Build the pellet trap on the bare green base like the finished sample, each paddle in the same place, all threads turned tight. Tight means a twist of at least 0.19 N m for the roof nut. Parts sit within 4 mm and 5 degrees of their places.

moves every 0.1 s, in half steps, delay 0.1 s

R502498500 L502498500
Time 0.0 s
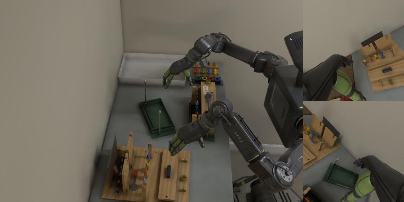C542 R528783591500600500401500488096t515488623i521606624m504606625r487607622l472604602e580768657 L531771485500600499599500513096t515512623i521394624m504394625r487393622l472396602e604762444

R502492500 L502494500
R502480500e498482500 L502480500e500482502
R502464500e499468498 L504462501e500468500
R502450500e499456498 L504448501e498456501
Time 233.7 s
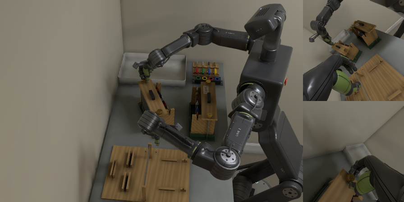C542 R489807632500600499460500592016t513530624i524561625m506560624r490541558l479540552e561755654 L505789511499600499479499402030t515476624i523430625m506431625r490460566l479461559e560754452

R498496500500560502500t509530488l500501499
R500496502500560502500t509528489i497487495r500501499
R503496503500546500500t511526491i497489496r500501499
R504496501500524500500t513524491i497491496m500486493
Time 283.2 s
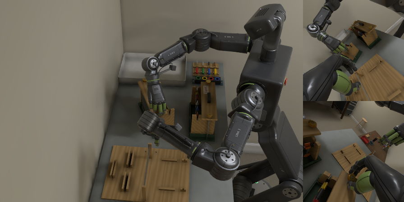C542 R506807573500600499525500403018t515530625i524563626m506563625r490540566l478539559e557752639 L505789511500600499479499402030t515476624i523430625m506431625r490460566l479461559e560754452

Rt504531486m499487493l501501497
R504496499t504533485i497482493m500485493r500500497
Rt505535483i497481492r500500497l500500498
R504496499500504500500t505537481i497480492m499483492l500500498
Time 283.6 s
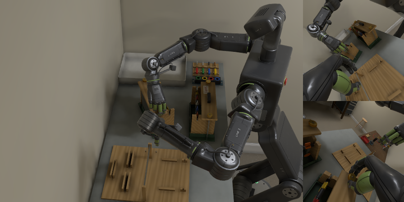C542 R506807573500600500525500403015t515532624i524562625m506563624r490540562l479540556e557752639 L505789511500600499479499402030t515476624i523430625m506431625r490460566l479461559e560754452

R506496499500518500500t505535483i497481493m499484493r500500497l500500498
R506496499500532500500t504533484i496483493m499485493l500501498e506504534
R509496498500542502500t505530486i496485494m500486494r500501497l500501498
R508496500500548502500t506527489i496487495m499488495l500501498e510498544
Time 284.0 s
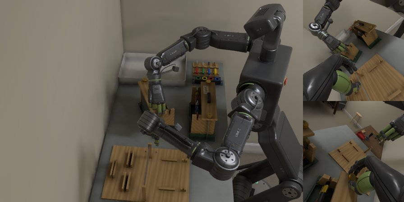C542 R506807573500600500509500400015t512532624i525561625m507563625r490540559l479541553e558752643 L505789511500600499479499402030t515476624i523430625m506431625r490460566l479461559e560754452

R506496499500550500500t509525490i497490496m499489495r500501498l500501498
R504496499498548500500t511524491
R502496499498530500500i498491497r499501499
Rt513524491
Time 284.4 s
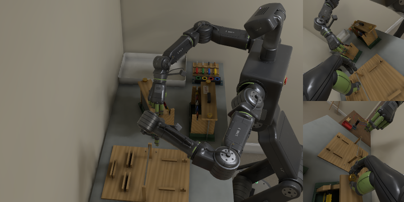C542 R507807573499600499476499403016t509532623i524560625m506564625r491541557l478542551e561749651 L505789511500600499479499402030t515476624i523430625m506431625r490460566l479461559e560753452

Rt514526490i498490496m499486494r499501499
Rt514527489i497489496r500501499
Rt510521493i498492497m499489496
R502496500t498507498i500498500m500496499
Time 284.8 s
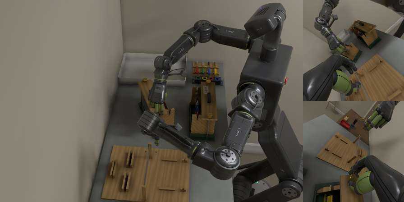C542 R507807573500600499474499403015t516531624i523559624m506564625r490542556l478542551e561748652 L505789511500600499479499402030t515476624i523430625m506431625r490460566l479461559e560753452

Rt494499499i501502500m501501500r500499500
Rt495497499i501504500m501503500
Rt496496500i500506500m500505500
Rt500494501i500508501m500507500r500499502l500498504
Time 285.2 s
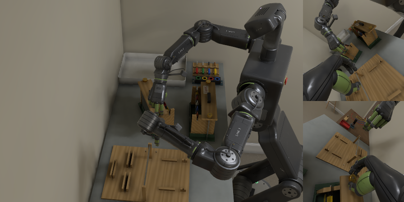C542 R507806572500600499474499403021t511528623i525562624m506566625r490542556l478542551e561748652 L505789511500600499479499402030t515476624i523430625m506431625r490460566l479461559e560753452

Rt503495501m500502500r500499506l500499503
Rt504498500r500499505l501497504
R504498501501498502500t503500500i499501500l501499504
R500498502502486500500t502501500r500500502l501499504
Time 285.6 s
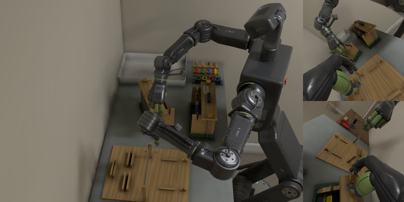C542 R507806572500600499474499403031t513524624i524569625m506570625r490540561l479539555e561748652 L505789511500600499479499402030t515476624i523430625m506431625r490460566l479461559e560753452

R498498501500470500500r500500502
R500498502500452500500r500500502l500500502
R501498502500440500500r500500502
R504498501500446500500r500500502l500500501
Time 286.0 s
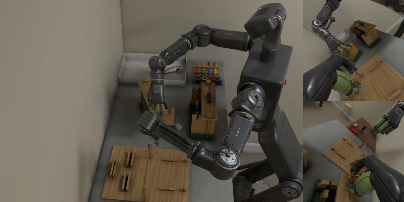C542 R506807573499600500501500400030t515524624i523569625m506569625r490540564l479539559e560752648 L505789511500600499479499402030t515476624i523430625m506431625r490460566l479461559e560753452

R504498499500460500500r500500502
R504498501500478500500
hold
hold
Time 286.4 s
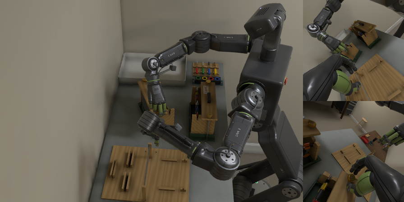C542 R506807573500600499525500403030t515524624i523569625m506569625r490540566l479539559e557755639 L505789511500600499479499402030t515476624i523430625m506431625r490460566l479461559e560753452

R504498501500500500500
Rt500504500i500495500m500496500
hold
Rt500504500i500495500m500495500
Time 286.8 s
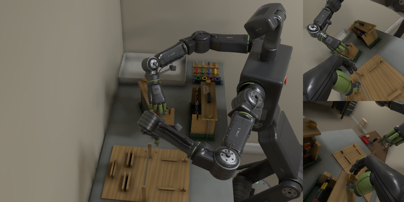C542 R506807573500600499526499403026t515526624i523567625m506567625r490540566l479539559e557755638 L505789511499600499479499402030t515476624i523430625m506431625r490460566l479461559e560753452

Rt500504500i500495500m500495500
Rt500499500
Rt501507498i500497499m500498499
Rt502523492i498490496m499491495r500500498l500501498
Rt505537484i497483493m499485492r500500497l501500497
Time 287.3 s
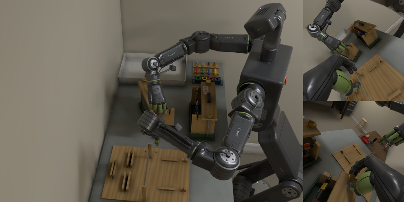C542 R506807573500600500525500403019t515528624i524562625m506563625r490540566l479539559e557755638 L505789511500600499479499402030t515476624i523430625m506431625r490460566l479461559e560753452

Rt505540481i497481492m499483491l501500497
R504496501i497480492m499483492r500500497l501501498
Rm499482492r500500497l501500498
R502496500i497479491l500500498
